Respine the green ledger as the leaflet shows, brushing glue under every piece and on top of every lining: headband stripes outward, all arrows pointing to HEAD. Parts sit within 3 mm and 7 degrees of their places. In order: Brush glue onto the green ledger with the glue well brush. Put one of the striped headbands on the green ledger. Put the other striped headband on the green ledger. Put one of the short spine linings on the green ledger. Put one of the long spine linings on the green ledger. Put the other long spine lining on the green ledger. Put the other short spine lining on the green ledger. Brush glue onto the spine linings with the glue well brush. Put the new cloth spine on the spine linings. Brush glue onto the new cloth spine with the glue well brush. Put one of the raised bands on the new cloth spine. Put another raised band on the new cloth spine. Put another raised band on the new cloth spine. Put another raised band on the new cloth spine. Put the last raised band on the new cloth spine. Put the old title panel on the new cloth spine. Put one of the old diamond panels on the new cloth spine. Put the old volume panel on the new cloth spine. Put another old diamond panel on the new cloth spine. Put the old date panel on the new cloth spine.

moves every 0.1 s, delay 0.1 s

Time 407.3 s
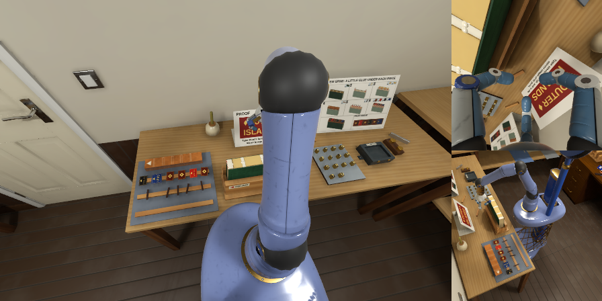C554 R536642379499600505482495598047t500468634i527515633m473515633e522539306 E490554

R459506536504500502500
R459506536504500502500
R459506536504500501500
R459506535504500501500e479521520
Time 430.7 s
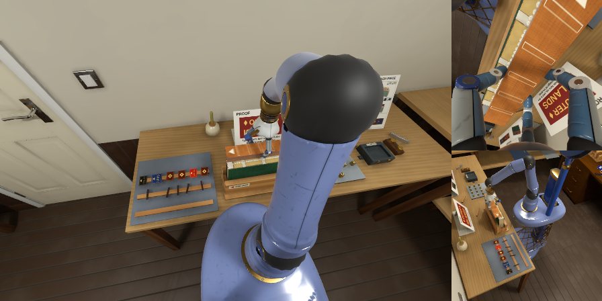C554 R534639357500600500483500599065t500455647i532522646m468522646e527533289 E490554

hold
R501502492
R503504484
R503508482
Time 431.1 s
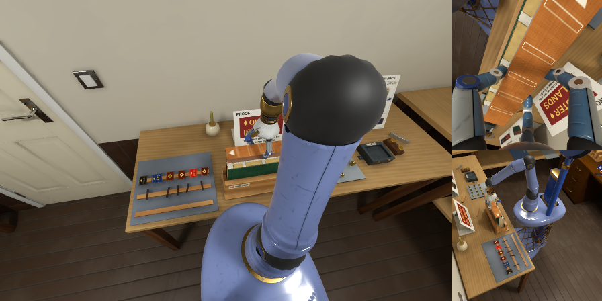C554 R535640355500600500483500599065t500455647i532522646m468522646e527532288 E490554

R502513486
R501516493
R501516497
R500514500
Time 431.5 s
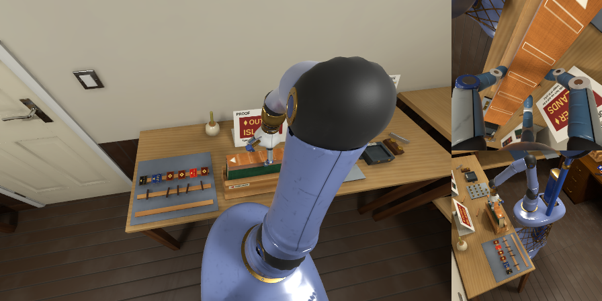C554 R536645350500600500483500599065t500456646i531522646m469522646e528532287 E490554

R500511500
R500506500
hold
hold
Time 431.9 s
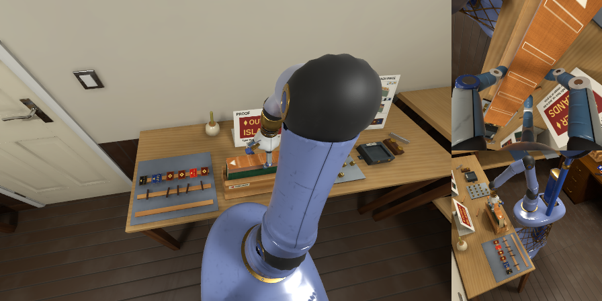C554 R536649351500600500483500599064t500456646i531522646m469522646e527533290 E490554

Rt500507499i496495499m504495499
Rt500503500i499498500m501498500
Rt500499500i500500501m500500501
Rt500499500i501501500m499501500
Rt500498500i502501500m498501500
Rt500498500i503501500m497501500
Rt500495500i507502501m493502501
R500500500i509502501m490502501
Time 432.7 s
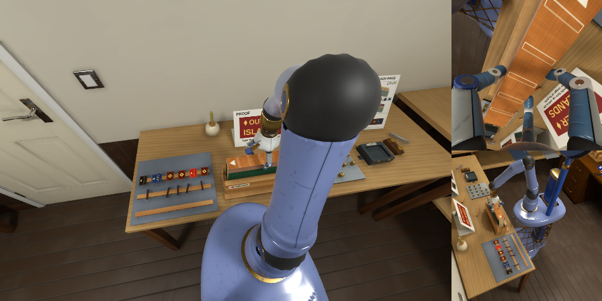C554 R536649350500600500483500599070t500453647i533524646m468524646e527533290 E490554

Ri508502500m491502500
Ri506501500m494501500
hold
Ri502500500m498500500
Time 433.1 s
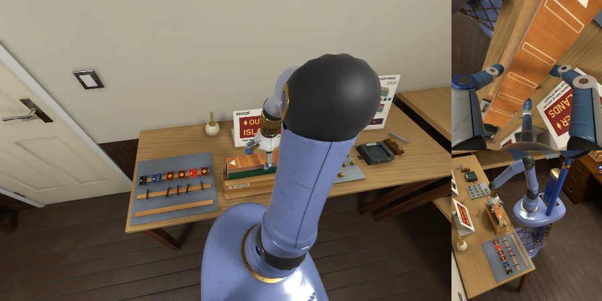C554 R536649350500600500483500599084t500449647i542526647m458526647e527533290 E490554

hold
hold
R500490500t500506500i495497500m505497500
R499480502t500511496i491494495m510494495
R491475511501500501500t500512493i490494493m510494493
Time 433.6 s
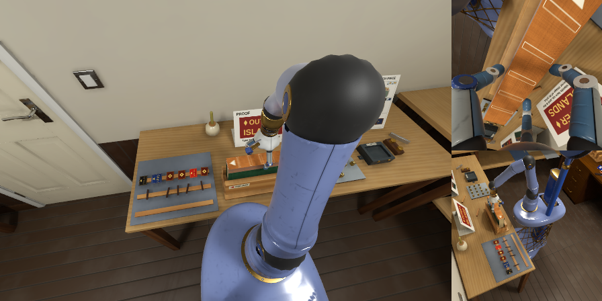C554 R535647350500600500484500599080t500452646i542524647m459524647e527533289 E490554

R482477523501500501500t500511490i490494489m510494489
R474486535502500501500t500510491i496498496m504498496
R470496541503500501500t500508498i494497499m506496499e481509527
R467503544503500501500t500497503i499499498m501499498e478512531
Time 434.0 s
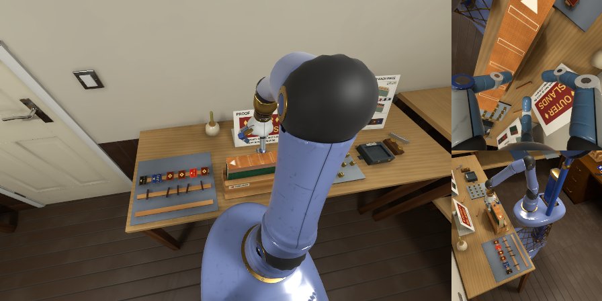C554 R527639361499600502484498599053t500467635i531518638m470518638e526533290 E490554

R466506545503500501500t500497500i497498495m502498495
R467508544504500501500t500499497i499499495
R467509544504500501500t500503495m501500497
R467510544504500501500t500504498i497499499m503499499
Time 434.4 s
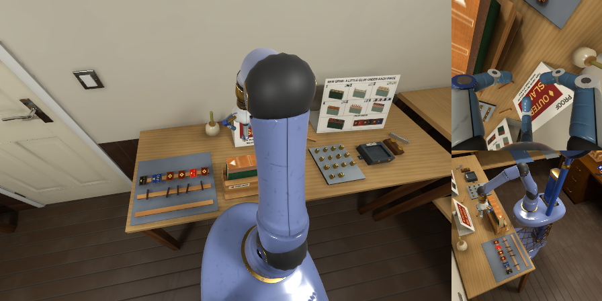C554 R514641380498600506484494598049t500466635i527516633m472516633e517539303 E490554

R467511544504500502500t500508498i489494494m511494494
R467511544504499502500t500501500i499499499m501499499
R468511544504500501500t500498500i503502501m497502501
R467511544504500501500t500497500
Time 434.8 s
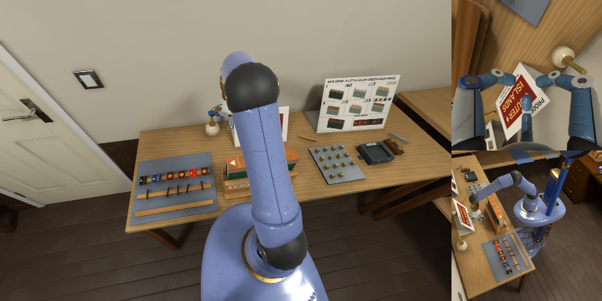C554 R500645398497600509483490598038t500471633i522513631m478513630e510549317 E490554

R467511544505500502500
R468511544505500502500
R468512544504500501500i501500500
R468512543504500501500
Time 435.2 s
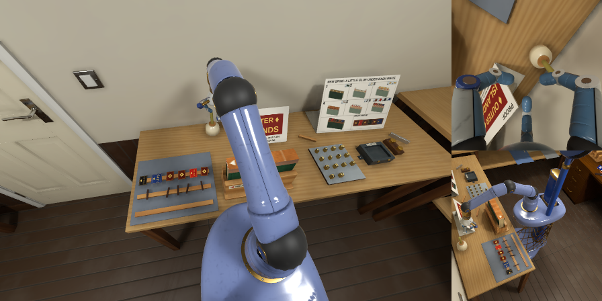C554 R487649416496599514484486598046t500469633i526516633m474516632e503563329 E490554

R472512538504500502500
R482514526
R491516514
R497511505
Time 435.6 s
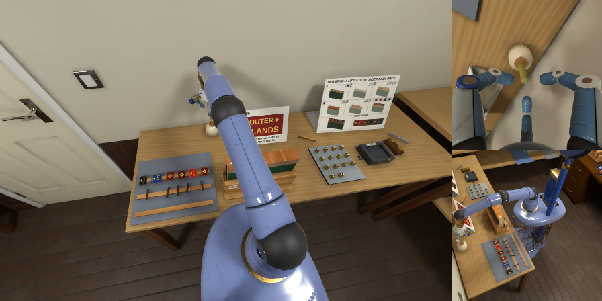C554 R477655429495598517484483597046t500469633i527515633m473516632e500583340 E490554

hold
hold
R500500501501500500500
hold
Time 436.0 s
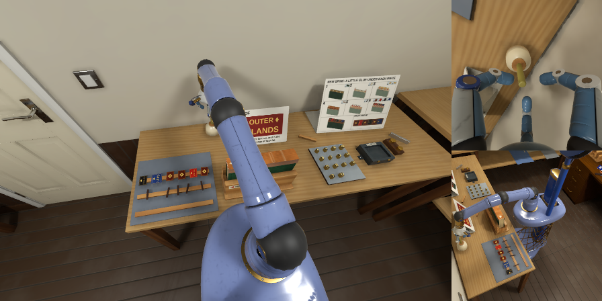C554 R476656430494598518484482597046t500469633i527515633m473516632e500585341 E490554

hold
R506505502t500501500i498499500m502498500
R510512505t500503500i496498500m504497500
R510524505i496498500
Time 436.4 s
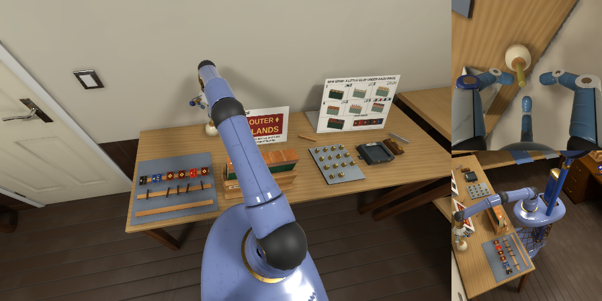C554 R478658431495598518484481597044t500470633i526515633m474515632e501585341 E490554

R506533503t500505500i496498500m504498500
R502538500t500503499i498499499m502499499
R501536499t500507497i492495496m508496496
R500529499t500500499i499499500m501499500
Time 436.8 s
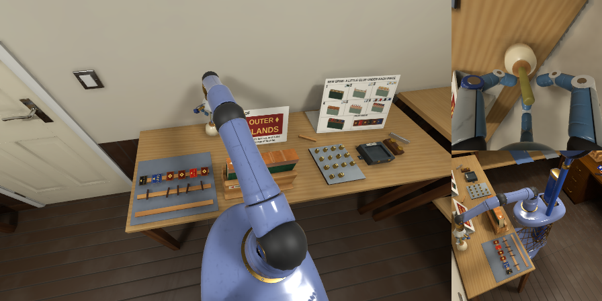C554 R480672432495598518484482597035t500475632i522513632m479512632e501591343 E490554

R500520500t500504498i494496497m506496497
R500510500t500499502i502501502m497501502
hold
hold
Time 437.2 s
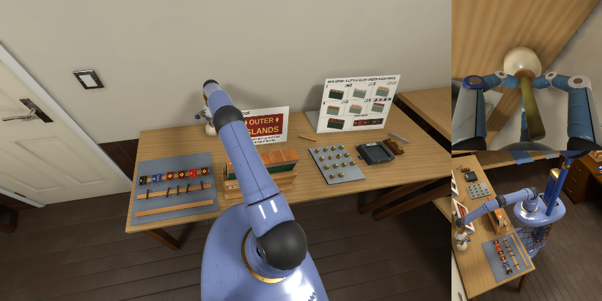C554 R480679432494598518484481597028t500477632i518510631m482510631e501595344 E490554

R500500500
Rt500503500i498499501m502499501
Rt500506500i496498500m504498500
Ri496498500m504498500
Rt500504500i495497500m505498500
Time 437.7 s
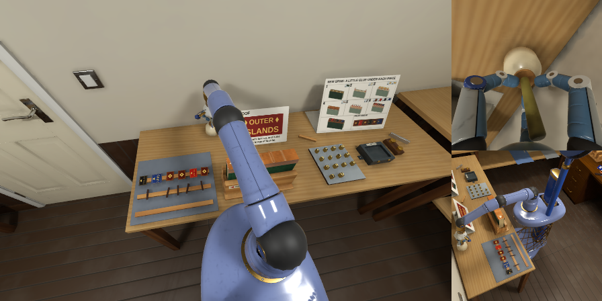C554 R480679432494598518484481597027t500479633i519511633m481511633e501595344 E490554

Rt500503500i496498500m504498500
Rt500503500i495497500m504498500
Rt500504500i495497500m504497500
Rt500504500i495497500m504497500
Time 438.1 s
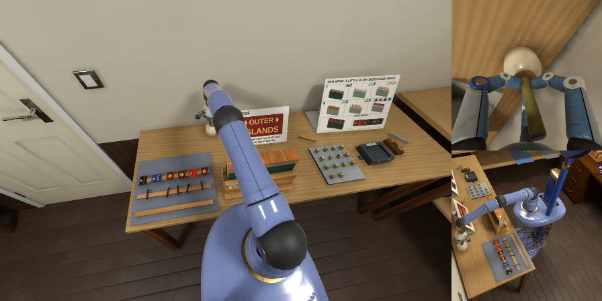C554 R480679432494598518484481597016t500484633i514508633m486508633e501595344 E490554

Rt500500499i499499499m501500499
Rt500505496i492496494m507496495
Rt500510492i486492488m514492489
Rt500514490i482490484m518490485
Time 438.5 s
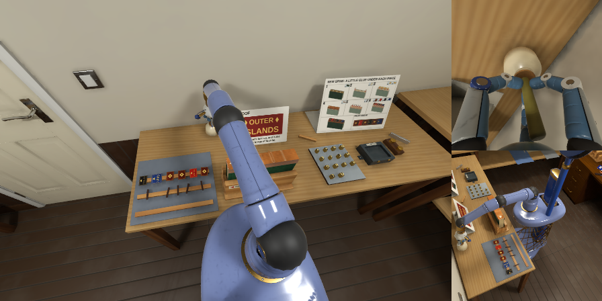C554 R480679432494598518484481597013t500485633i512507633m487507633e501595344 E490554

Rt500512492i485491488m515492488
Rt500509494i489493492m511494492
hold
hold
R500490500
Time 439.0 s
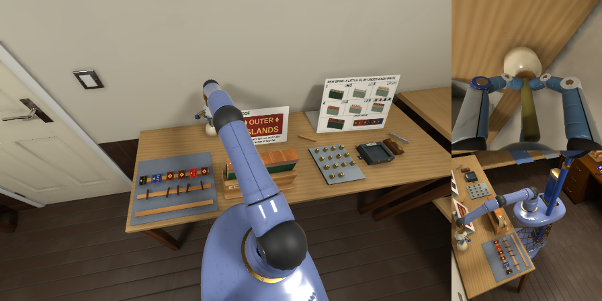C554 R480679432494598518484481597011t500486632i511506632m488507632e501595344 E490554

R500478500
R500462500
R502452499
R507446494t500510493i488492491m512493491
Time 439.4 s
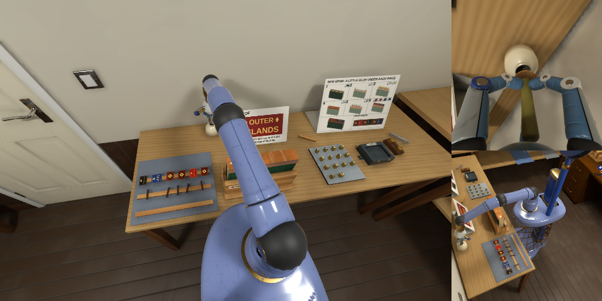C554 R480671432494598518484481597011t500486632i511506632m488506632e501591343 E490554

R513446489t500511492i487492489m514492489
R518448485t500513491i485491488m515491488
R522450482t500513490i484490487m516491487e507459479
R528457477
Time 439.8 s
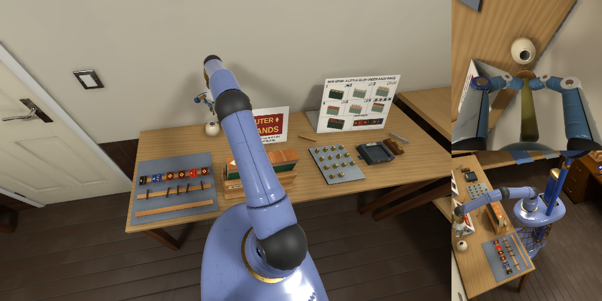C554 R485649428494598519484480597011t500486632i511506632m488506632e504575337 E490554

R533465472
R540476468
R543485465
R544491463
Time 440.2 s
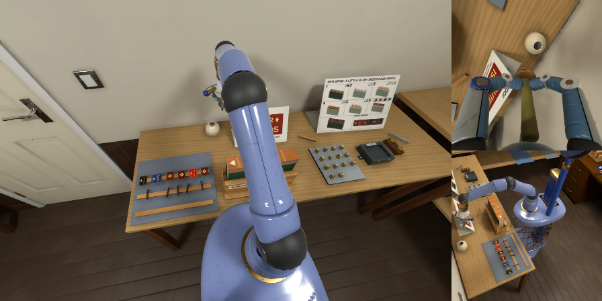C554 R498634417494598519484480597011t500486632i511506632m488506632e509557326 E490554

R545493463
R545493463
R545493463
R545493463
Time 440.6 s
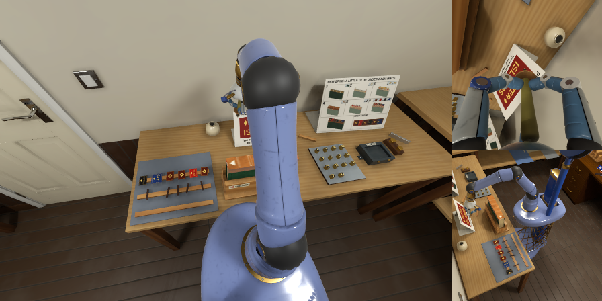C554 R516631402494598519484480597011t500486632i511506632m488506632e518544313 E490554

R545494463
R545494463
R545494463
R545494463
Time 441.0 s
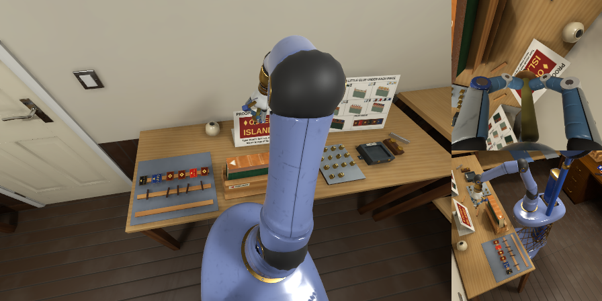C554 R534628386494598519484480597011t500486632i511506632m488506632e526536300 E490554

R545494464
R545495464
R544497463
R543498464499500500500i485489488
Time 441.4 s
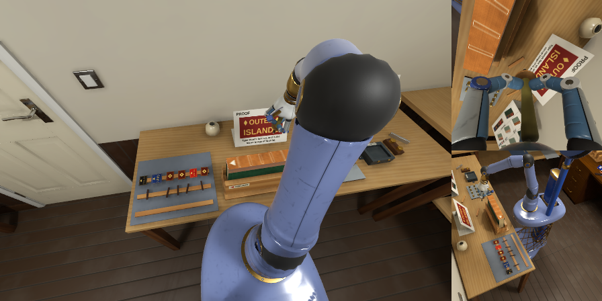C554 R552626371494598519484480597011t500486632i511506632m488506632e532532289 E490554

R539500468
R527506478
R515512488
R505510496t500510492i489492492m512493491
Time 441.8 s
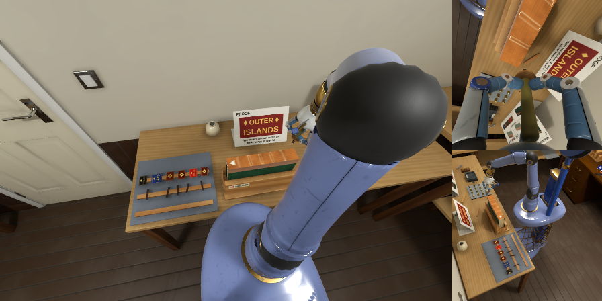C554 R567626358494598519484480597011t500486632i511506632m488506632e535531283 E490554

R502504499t500510493i490492493m511493492
hold
hold
R500503501496500499500
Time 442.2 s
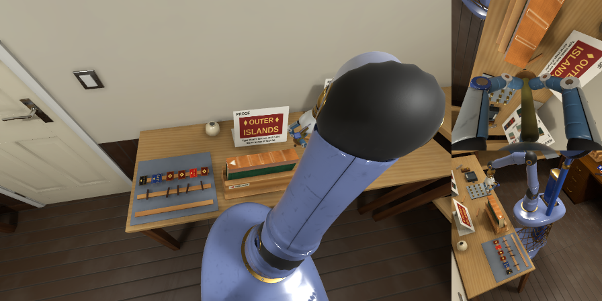C554 R569629357494598518484481597011t500486632i511506632m488506632e535531283 E490554

R500507501493500498500
R500510501491500498500
R500509501492500499500
hold
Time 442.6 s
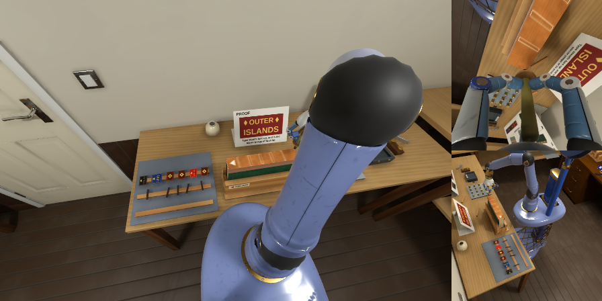C554 R569632357496600509484491598011t500486632i511506632m488506632e535532288 E490554

R497502500
R487500497
R477499495
R471499494
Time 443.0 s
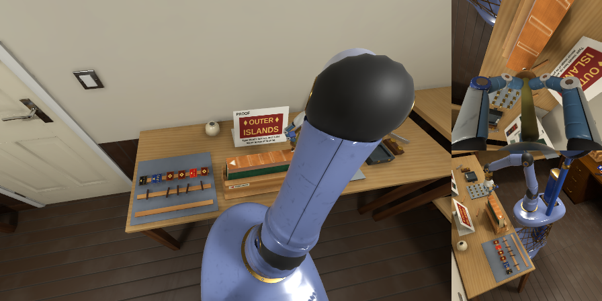C554 R566633357496600507484493598011t500486632i511506632m488506632e534533290 E490554

R472499494
R483500490
R495500486
R502500483
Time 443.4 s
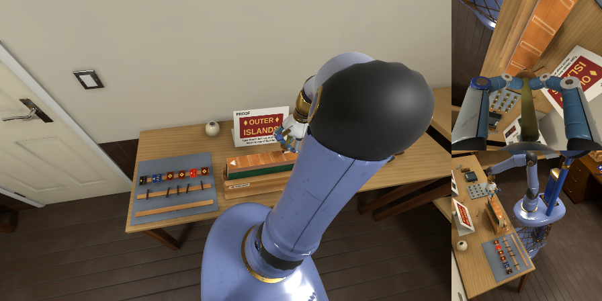C554 R557633353497600507484493598011t500486632i511506632m488506632e533531283 E490554

R501500484
R491499488
R480499493
R474500495
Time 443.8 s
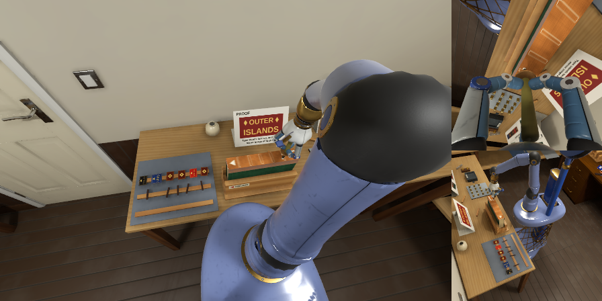C554 R555633347496600507484493598011t500486632i511506632m488506632e533530277 E490554

R474500497
R482499504
R492500512
R497500517
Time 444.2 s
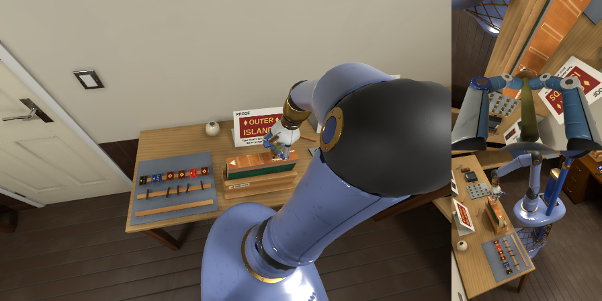C554 R546633349497600507484493598011t500486632i511506632m488506632e533530276 E490554

R496500516
R487499508
R478500499
R473499495
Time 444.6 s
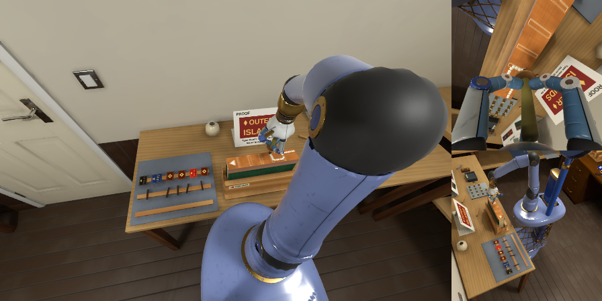C554 R541633352496600506484493598011t500486632i511506632m488506632e531530278 E490554

R475499494
R485500491t500510492i490493493m510493493
R496500486
R502500483
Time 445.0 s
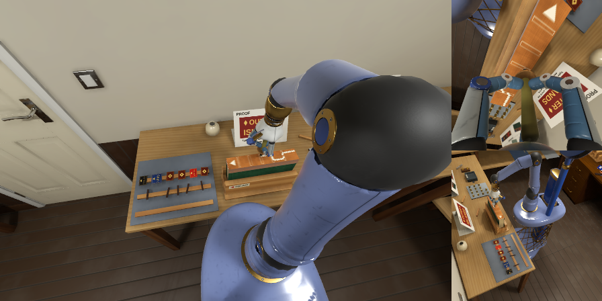C554 R534633349497600507484493598011t500486632i511506632m488506632e531530275 E490554

R501500484
R491500489
R480499493
R474499495
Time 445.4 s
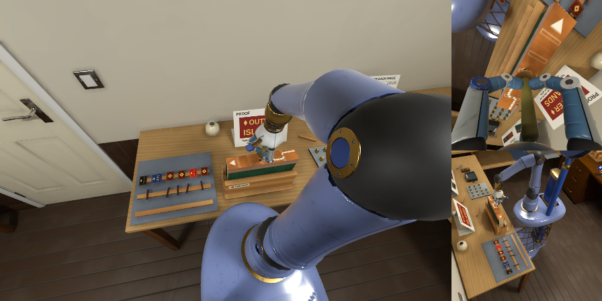C554 R532633344496600507484493598011t500486632i511506632m488506632e533530270 E490554

R474500496
R483500504
R492500512
R497500517
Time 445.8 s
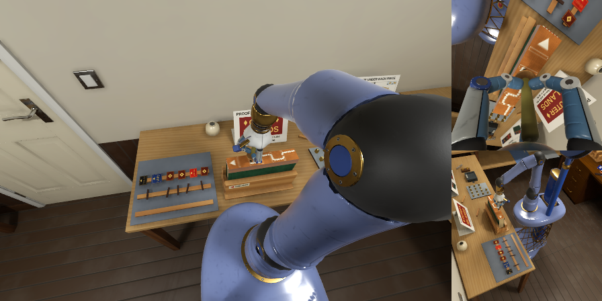C554 R523633344497600507484493598011t500486632i511506632m488506632e532530269 E490554

R496500515
R487500508500500500500
R478500500
R474499496
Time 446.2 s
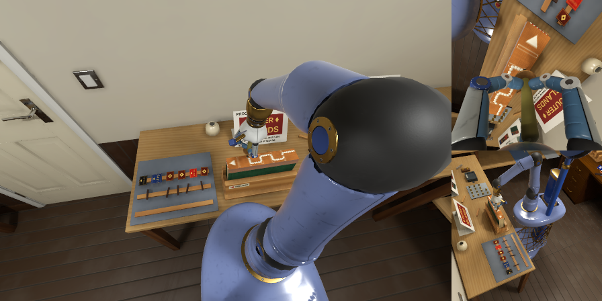C554 R519633349497600506484494598011t500486632i511506632m488506632e530530275 E490554

R475499494
R485500490
R496500486
R503499483
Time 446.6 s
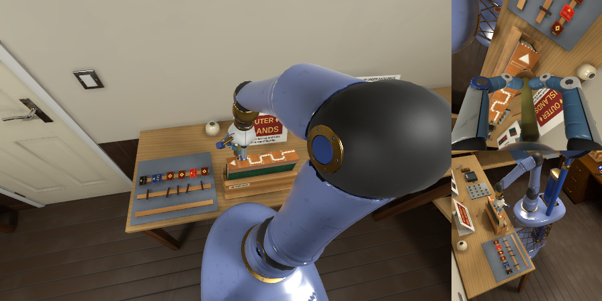C554 R511633345497600506484493598011t500486632i511506632m488506632e530530274 E490554

R502499484
R492500489
R482500493
R477500496
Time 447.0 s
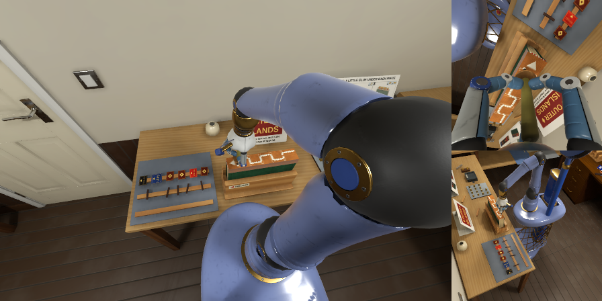C554 R509633340496600507484493598011t500486632i511506632m488506632e531530268 E490554

R478500496
R486500497
R494498499
R499491500t500511491i491493493
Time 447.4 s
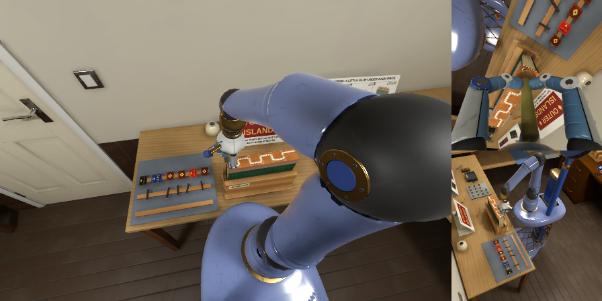C554 R502633338497600506484493598011t500486632i511506632m488506632e530530269 E490554

R500484500
R500481501
R500483501
R500489500
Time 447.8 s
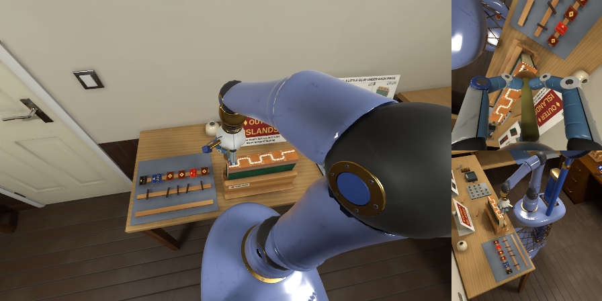C554 R502626339496600506484493598011t500486632i511506632m488506632e531530267 E490554

hold
hold
hold
R499499509
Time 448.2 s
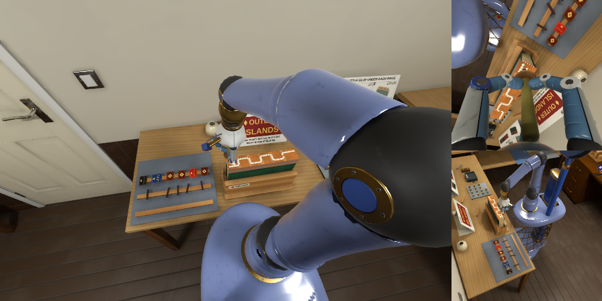C554 R502625338496600506484493598011t500486632i511506632m488506632e532530266 E490554

R496497519
R492500534501500500500
R489503544502500500500
R488507550503500501500i490492493
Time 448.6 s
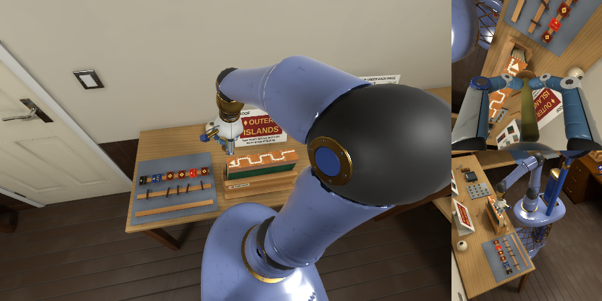C554 R500624348496600507484493598011t500486632i511506632m488506632e529530272 E490554

R488510552503500501500t500513489i488491491m512491491
R488514552503500501500t500514488i486490489m514490489
R488518551503500501500t500515488e479516543
R488523550503500501500
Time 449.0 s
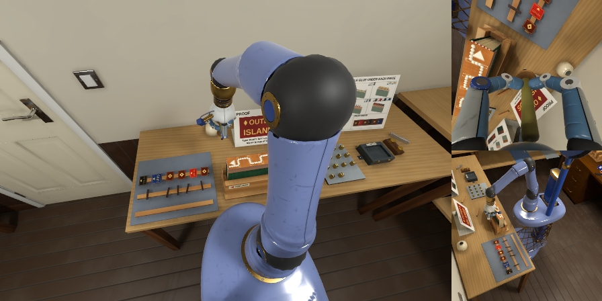C554 R495629370496599509484490598011t500486632i511506632m488506632e521534291 E490554

R488525549
R489526548503500501500
R489526548504500501500
R489526547
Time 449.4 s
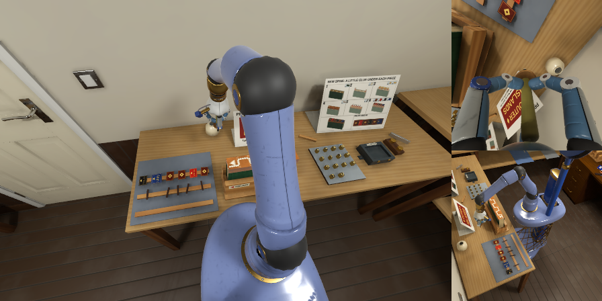C554 R490639390495599511484488598011t500486632i511506632m488506632e513543309 E490554

R489526548503500501500
R489527549503500501500
R488527548504500501500
R488526548
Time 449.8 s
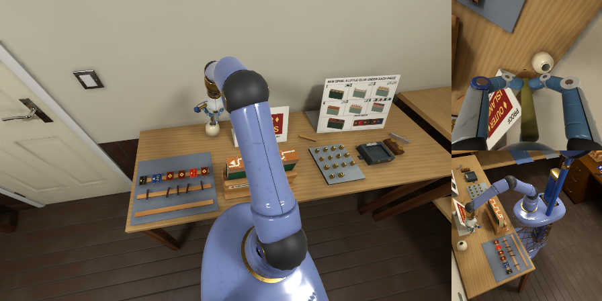C554 R485650410494599514484486598011t500486632i511506632m488506632e508557326 E490554

R489527546503500501500
R491532539503500501500
R493537529
R496539518
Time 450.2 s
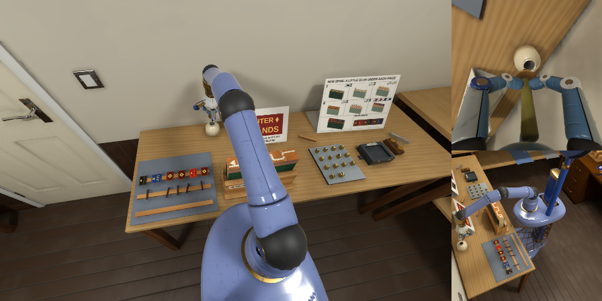C554 R481662427494599516484483597011t500486632i511506632m488506632e506578340 E490554

R498538510502500501500
R499531505
R499523503
R500512501t500513489i488491491m513491491
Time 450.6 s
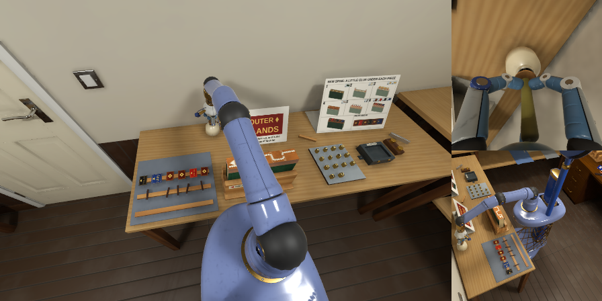C554 R480677431493598517484482597011t500486632i511506632m488506632e505592345 E490554

R500504500t500511491i491493494m509493494
hold
R500500500m509493493
Rt500509493i493494495m507495495
